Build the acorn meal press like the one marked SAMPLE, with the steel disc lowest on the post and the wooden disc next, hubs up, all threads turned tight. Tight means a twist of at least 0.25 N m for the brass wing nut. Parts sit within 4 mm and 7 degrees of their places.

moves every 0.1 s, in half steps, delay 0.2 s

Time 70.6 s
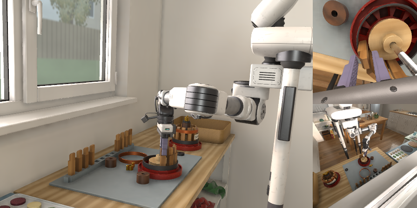C508 R513597555501600500485500599028e534528469

hold
hold
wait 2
R500476500
R501448502
R499418503500504500500
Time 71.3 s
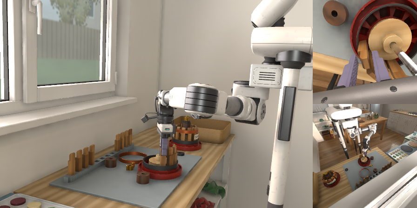C508 R513596555501600500485500599028e535527469

R494400511500510500500e502462510
R473408535500530500500
R451434561500552500500
R433478579500570500500
R426512588500578500500
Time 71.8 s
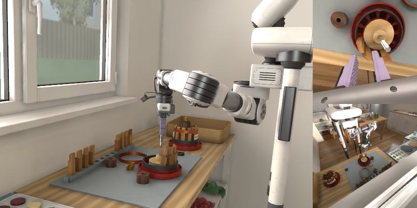C508 R507574562500600500506500600028e530519475

R424528591500582500500
R424532591500582500500
R424532591501582502500
R423532592501582502500
R423532592501582502500
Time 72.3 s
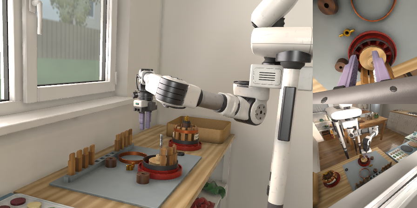C508 R487579586501600500572499569028e511527500

R423532592501582502500
R424532591501582504500
R424532591501582504500
R431530581501574502500
R440526570501564502500
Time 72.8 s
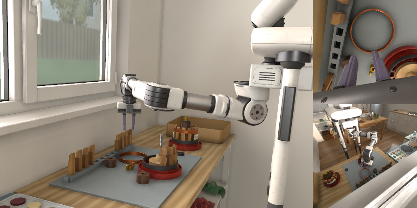C508 R467587610501600500600499501028e502534528

R454518551501548502500
R470512533501532502500
R485508517501516502500
hold
R498500501
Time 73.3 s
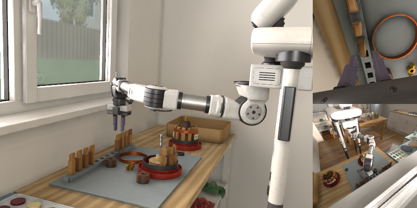C508 R457591622501600500593499463028e502537545

hold
R498504501
R499522498
R499542498500498500493
R500548500
R500540500
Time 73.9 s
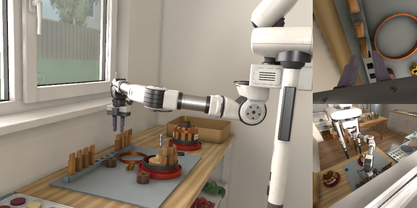C508 R456594622500600500593500463028e502539545

R500522500
R500508500
hold
R500500500500500500479
hold
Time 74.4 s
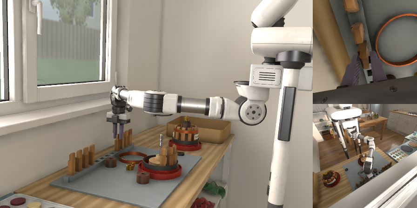C508 R456601622500600500593500464021e501542545

hold
hold
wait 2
R500476500
R501448497500498500500
R513422484500490500500
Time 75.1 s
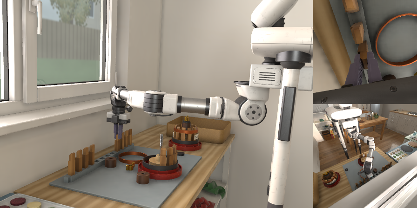C508 R456601622500600500593500464011e501542545

R527414465500476500500
R546436436500458500500
R562470413500442500500e506486392
R571488403499434498500
R572494400499432498500
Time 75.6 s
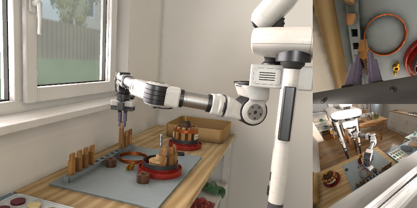C508 R465583610499600500600501492011e502532528

R573494402499432498500
R574496399501432497500
R574494399501432497500
R572494400499432498500
R573494402499432498500
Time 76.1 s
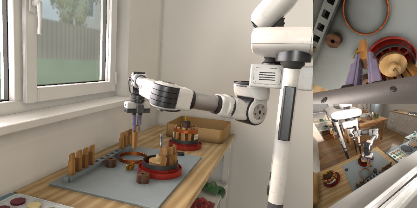C508 R485581584499600500586501552011e511529498

R571496403499432498500
R567498408499436498500
R558506420499444498500
R538524450501464497500e545512452
R517536478500484500500e517524478
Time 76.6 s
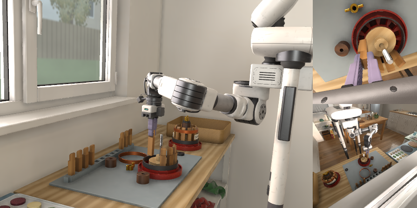C508 R503581559499600499543501590011e530525474

R504528494500496500500e502518495
Re501506497
hold
hold
R498518501
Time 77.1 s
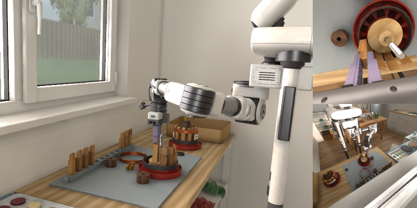C508 R505586556499600500536500593011e532529471

R497536499
R499540498500502500500
R500536500
R500532500
R500528500
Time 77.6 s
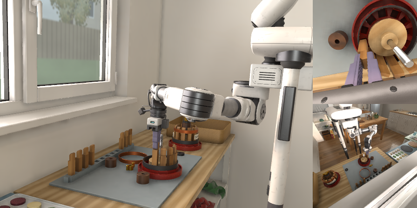C508 R505593556500600500537500593011e531532471

R500518500
hold
hold
R500500500500500500517
hold
hold
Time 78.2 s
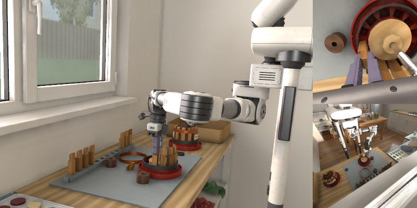C508 R505597556500600500537500593011e531534471

hold
hold
hold
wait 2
R500472500
R494446500500494500500
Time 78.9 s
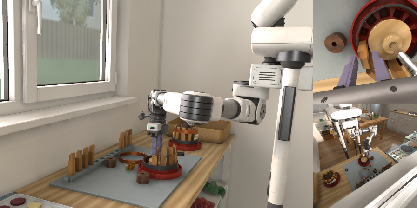C508 R505597556500600500537500593028e531534471

R460442508500474500500
R422456516500450500500
R390482521500430500500
R373502523500418500500
R368512525500414500500
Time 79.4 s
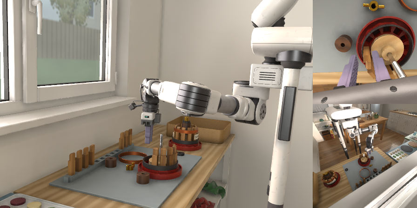C508 R490586559500600500505500600028e526527477

R368514525501412502500
R367514523501412502500e448514575
R367514523501414502500
R375516522501420502500
R387512520499428503500
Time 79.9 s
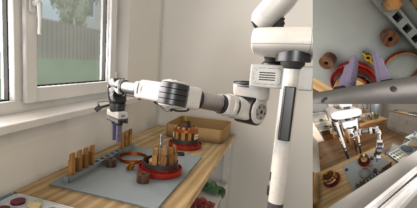C508 R455589565501600500432501573028e512529496

R415510515499444503500
R444508510499462503500
R472504505501482502500
hold
hold
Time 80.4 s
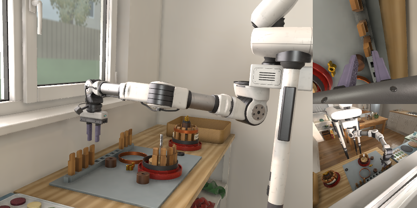C508 R435591569500600500407500537028e505531513

hold
R500524500
R500544500500498500493
R500550500
R498540501
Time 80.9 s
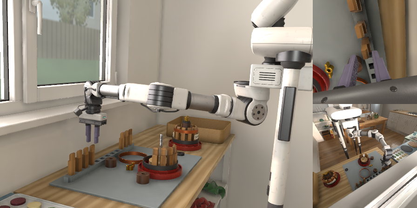C508 R436596569500600500407500537028e505533512

R500524500
hold
hold
R500500500500500500479
hold
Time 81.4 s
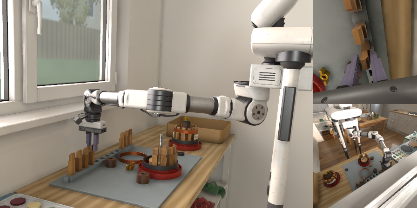C508 R435601569500600500407500536021e505536512

hold
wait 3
R500476500
R503448501500502500500
R512420502500508500500
R529410503500520500500
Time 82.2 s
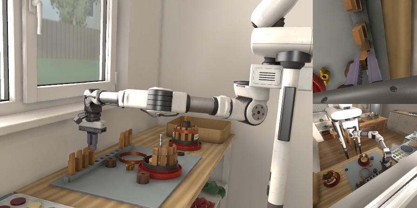C508 R435598569500600500407500536011e505533512

R566432508500546500500
R600466512500570500500
R618486515499582498500
R623488515499584498500e527494444
R623488515499584498500e524500452
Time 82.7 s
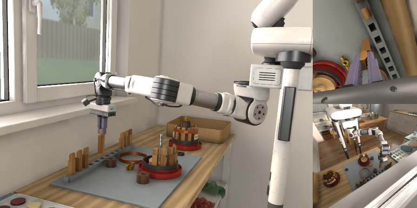C508 R452582571499600500428499569011e511524501

R623488515499584498500
R623488515499586498500
R623488515501586497500
R623488515501586497500
R623488515499584498500
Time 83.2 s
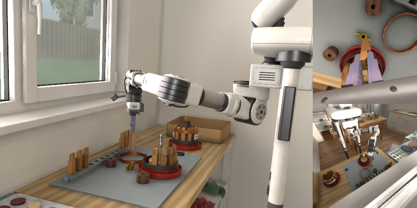C508 R484579575499600500498500600011e517524490

R623488515499584498500
R618492515499582498500e493516505
R596514513501566497500
R567536510501548497500
R535548505499526498500
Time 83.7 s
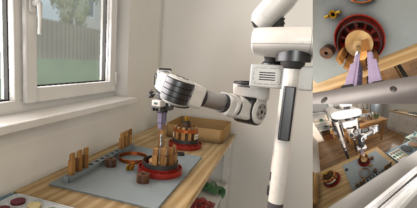C508 R513576578499600500562501578011e517525489

R512548504
R503530501
hold
hold
hold
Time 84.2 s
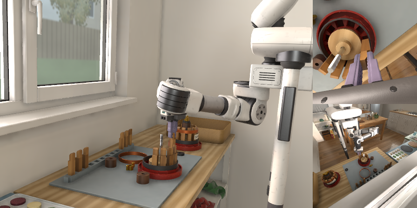C508 R522586580500600500578500563011e515531490

R498518501
R498536501
R500540500500502500500
R500536500
R500532500501500502500
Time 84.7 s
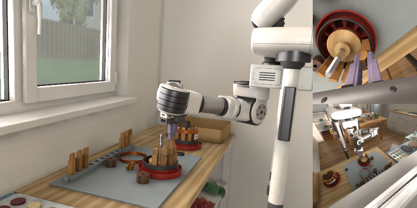C508 R522591580501600500578500563011e515533490

R500528500
R500516500
hold
R500502500
hold
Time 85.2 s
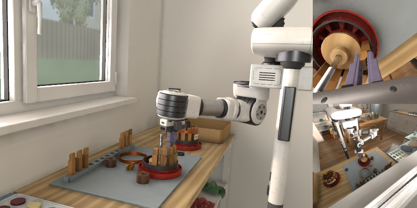C508 R522597580500600500578500562011e515536490

R500502500500500500517
hold
hold
hold
hold
hold
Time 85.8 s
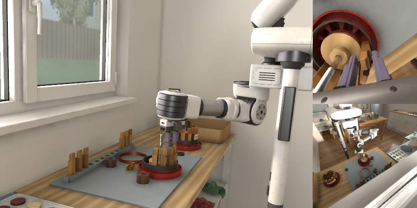C508 R522598580500600500578500562028e515536490

R500474500
R499446498
R495416498500502500500
R483400496500506500500e508460499
R451412490500516500500e509476494
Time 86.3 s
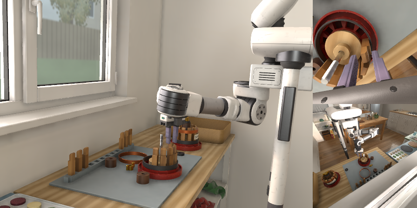C508 R521587579500600500579500562028e516531490

R419438481499526498500e507496491
R395478475499534498500
R384510474500538500500
R381528472499540503500
R381530472499540503500
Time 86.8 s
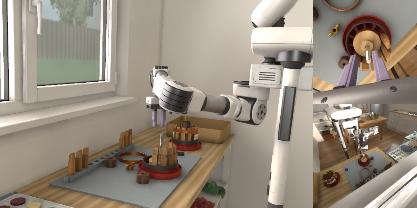C508 R500575574501600500591499541028e517531488

R381530472498540501500
R381530472500540500500
R381530472501540502500
R380532471499538503500
R381530472499538503500
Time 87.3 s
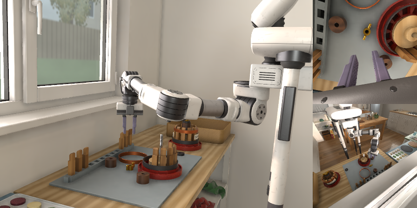C508 R469582567501600500600499505028e514537491

R381530472499540503500
R386528473499538503500
R395528475499536503500
R417522482499528503500
R444514488501518502500
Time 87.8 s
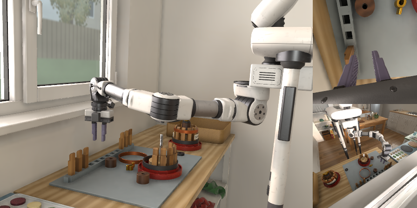C508 R439590559501600500596499471028e508539503

R472508494
R490504497499504503500
hold
hold
R499522503500498500500
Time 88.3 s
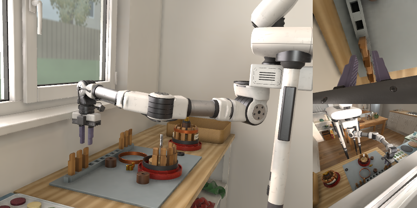C508 R431592558500600500593500463028e506540508

R499542503500498500493
R501550502
R500540500
R500524500
hold
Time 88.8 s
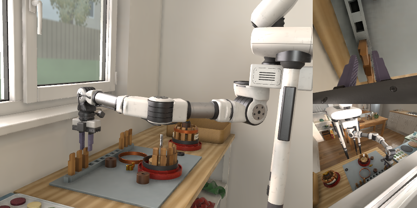C508 R431601558500600500593500463024e506544508

hold
R500498500500500500479
hold
hold
hold
